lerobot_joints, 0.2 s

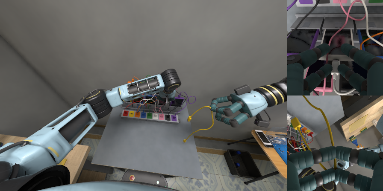R joints 32 91 -23 123 145 -78 -123, 331 -201 328, -16 78 -60, -84 21 50, 0, tips 19 -3 107, 19 5 108, -19 5 108, -19 -5 108. L joints 68 2 -71 81 44 -92 -21, 529 -75 177, 39 -7 -92, 3 100 -6, 15, tips 19 16 131, 19 -15 131, -19 -12 130, -19 12 131. Torso joints 745. Base. Camera 130 8 624, 66 9 -75, 13 -99 0
{"right_j1.pos": 32.1, "right_j2.pos": 91.4, "right_j3.pos": -23.4, "right_j4.pos": 122.8, "right_j5.pos": 145.5, "right_j6.pos": -77.6, "right_j7.pos": -123.4, "right_grip.pos": 0, "right_thumb_x.pos": 18.6, "right_thumb_y.pos": -3.4, "right_thumb_z.pos": 106.9, "right_index_x.pos": 18.6, "right_index_y.pos": 5.1, "right_index_z.pos": 107.7, "right_middle_x.pos": -18.6, "right_middle_y.pos": 5.0, "right_middle_z.pos": 108.2, "right_ring_x.pos": -18.6, "right_ring_y.pos": -5.4, "right_ring_z.pos": 108.4, "left_j1.pos": 68.3, "left_j2.pos": 2.0, "left_j3.pos": -71.0, "left_j4.pos": 81.4, "left_j5.pos": 44.5, "left_j6.pos": -92.0, "left_j7.pos": -21.2, "left_grip.pos": 13, "left_thumb_x.pos": 19.0, "left_thumb_y.pos": 15.8, "left_thumb_z.pos": 131.1, "left_index_x.pos": 18.6, "left_index_y.pos": -15.4, "left_index_z.pos": 131.0, "left_middle_x.pos": -18.6, "left_middle_y.pos": -11.8, "left_middle_z.pos": 130.2, "left_ring_x.pos": -18.6, "left_ring_y.pos": 11.9, "left_ring_z.pos": 130.5, "t1.pos": 745.1, "forward.pos": 0.0, "left.pos": 0.0, "turn_left.pos": 0.0}

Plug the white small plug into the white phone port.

{"right_j1.pos": 32.1, "right_j2.pos": 91.5, "right_j3.pos": -23.4, "right_j4.pos": 122.8, "right_j5.pos": 145.6, "right_j6.pos": -77.6, "right_j7.pos": -123.4, "right_grip.pos": 0, "right_thumb_x.pos": 18.6, "right_thumb_y.pos": 12.4, "right_thumb_z.pos": 90.2, "right_index_x.pos": 18.6, "right_index_y.pos": -17.9, "right_index_z.pos": 78.6, "right_middle_x.pos": -18.6, "right_middle_y.pos": -18.4, "right_middle_z.pos": 78.4, "right_ring_x.pos": -18.6, "right_ring_y.pos": 18.3, "right_ring_z.pos": 78.4, "left_j1.pos": 69.1, "left_j2.pos": 0.7, "left_j3.pos": -70.1, "left_j4.pos": 78.9, "left_j5.pos": 46.1, "left_j6.pos": -93.0, "left_j7.pos": -22.3, "left_grip.pos": 14, "left_thumb_x.pos": 19.0, "left_thumb_y.pos": 15.7, "left_thumb_z.pos": 131.2, "left_index_x.pos": 18.6, "left_index_y.pos": -15.3, "left_index_z.pos": 131.1, "left_middle_x.pos": -22.6, "left_middle_y.pos": 0.6, "left_middle_z.pos": 125.3, "left_ring_x.pos": -16.6, "left_ring_y.pos": -1.3, "left_ring_z.pos": 125.1, "t1.pos": 745.0, "forward.pos": 0.0, "left.pos": 0.0, "turn_left.pos": 0.0}
